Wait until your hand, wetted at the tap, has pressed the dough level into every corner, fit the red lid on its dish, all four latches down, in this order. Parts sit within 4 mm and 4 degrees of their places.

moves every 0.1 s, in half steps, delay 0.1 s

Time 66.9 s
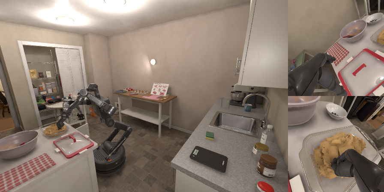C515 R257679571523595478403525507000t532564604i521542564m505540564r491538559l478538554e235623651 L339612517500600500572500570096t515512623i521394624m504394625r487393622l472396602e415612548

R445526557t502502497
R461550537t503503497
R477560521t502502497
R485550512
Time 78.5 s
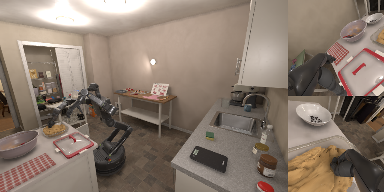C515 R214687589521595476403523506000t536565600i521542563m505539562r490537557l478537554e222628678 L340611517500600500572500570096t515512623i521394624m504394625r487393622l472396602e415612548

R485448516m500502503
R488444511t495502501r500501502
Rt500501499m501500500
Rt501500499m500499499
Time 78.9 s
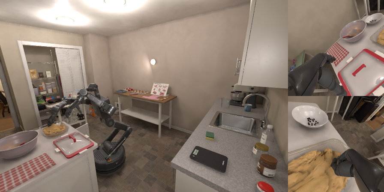C515 R211680591523595477404525508000t533565604i520542563m505541565r490539560l478537555e222625680 L337611517500600500572500569096t515512623i521394624m504394625r487393622l472396602e414612547

Rt501500498r500499499
hold
Rt500501498m500500499
hold
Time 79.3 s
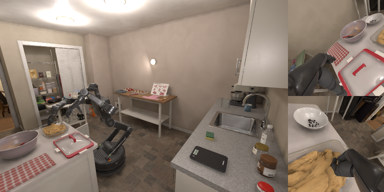C515 R212679591524595477404526508000t534564603i520542563m505540565r490538559l478537555e222624680 L339611517500600500572500570096t515512623i521394624m504394625r487393622l472396602e415612548

R497486508500494500500
R491458518500484500500
R480442530500474500500
R472454542500466500500
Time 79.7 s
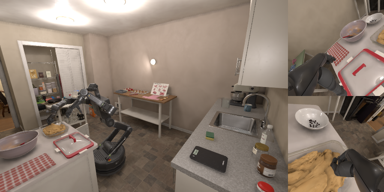C515 R212676592525595478403526503000t534565602i520542563m505540564r490538559l478537555e222623681 L339611517500600500572500570096t515512623i521394624m504394625r487393622l472396602e415612548

R471476548500460500500
R470486550498456499500
R469488547498456499500
R471490548500456500500
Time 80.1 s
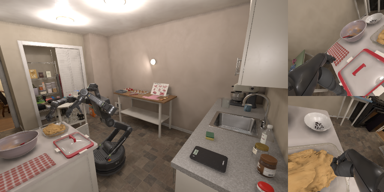C515 R207670600529595485406526479000t534565602i520542563m505540564r490538559l478537555e220622693 L339611517500600500572500570096t515512623i521394624m504394625r487393622l472396602e415612548

R471490548500456500500
R470490550500456500500
R470490550500456500500
R471490548500456500500
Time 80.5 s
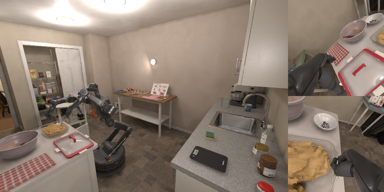C515 R201668609532594494416526453000t534565602i520542563m505540564r490538559l478537555e220624702 L339611517500600500572500570096t515512623i521394624m504394625r487393622l472396602e415612548

R476490539500464500500e502500526
R487494523
hold
hold
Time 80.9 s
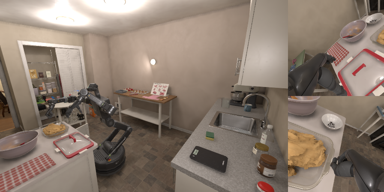C515 R196667617533594502429526435000t534565602i520542563m505540564r490538559l478537555e220625708 L339611517500600500572500570096t515512623i521394624m504394625r487393622l472396602e415612548

R502498501500500500500
hold
R501498503
hold
